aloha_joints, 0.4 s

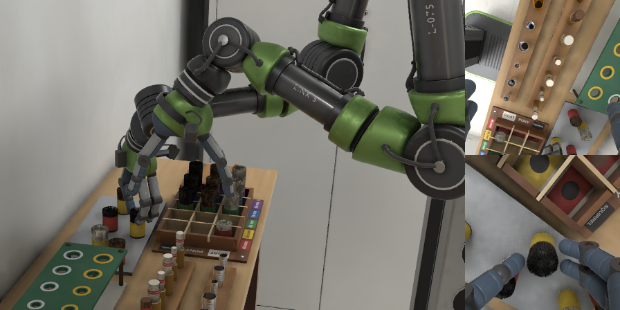R joints -30 6 81 -40 -78 -98, 489 -62 61, 0 0 -100, -70 72 0, 34, tips 0 -26 145, 12 25 146, -12 25 147. L joints -20 -22 134 -22 -79 -147, 360 162 222, 0 0 -100, 96 26 0, 126, tips 0 75 145, 12 -74 147, -12 -74 147. Torso joints 820. Base. Camera 160 1187 675, 11 -93 -36, -99 -14 5
[-0.354, -0.384, 2.347, -0.389, -1.382, -2.563, 1.00, 0.000, 0.075, 0.145, 0.012, -0.074, 0.147, -0.012, -0.074, 0.147, -0.530, 0.100, 1.410, -0.693, -1.368, -1.713, 0.27, 0.000, -0.026, 0.145, 0.012, 0.025, 0.146, -0.012, 0.025, 0.147, 0.820, 0.000, 0.000, 0.000]

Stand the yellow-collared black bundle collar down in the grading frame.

[-0.354, -0.384, 2.347, -0.389, -1.382, -2.564, 1.00, 0.000, 0.075, 0.145, 0.012, -0.074, 0.147, -0.012, -0.074, 0.147, -0.530, 0.100, 1.410, -0.693, -1.368, -1.713, 0.15, 0.000, -0.019, 0.145, 0.012, 0.016, 0.146, -0.012, 0.016, 0.147, 0.821, 0.000, 0.000, 0.000]
